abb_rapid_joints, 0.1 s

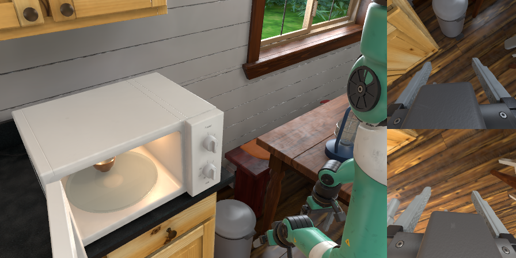R joints -41 35 14 0 -49 41, 272 41 765, 1 1 -100, 0 -100 -1, 80. L joints 0 -20 82 0 -34 0, 239 200 765, 48 0 -88, 0 -100 0, 80. Torso joints 417. Camera -307 503 1573, 83 -10 -55, -12 -99 -1
T_ROB_R: MoveAbsJ [-41.5,35.4,14.4,0.0,-49.2,41.5], vmax, fine, tool0;
T_ROB_R: g_MoveTo 80.0;
T_ROB_L: MoveAbsJ [0.1,-19.7,82.3,0.1,-34.0,-0.1], vmax, fine, tool0;
T_ROB_L: g_MoveTo 80.0;
Set_torso [416.7];

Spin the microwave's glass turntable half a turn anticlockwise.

T_ROB_R: MoveAbsJ [-41.6,35.7,14.6,0.0,-50.3,41.6], vmax, fine, tool0;
T_ROB_L: MoveAbsJ [0.1,-20.2,83.8,0.0,-35.0,-0.1], vmax, fine, tool0;
Set_torso [389.7];
